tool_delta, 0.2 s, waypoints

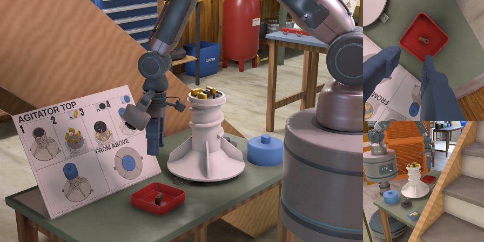R -81 614 1484, -4 100 0, -21 -1 -98, 41. Base. Camera 778, 0 34 94, 100 0 0

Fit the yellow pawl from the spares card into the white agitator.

R487468443500499506500 B500500500
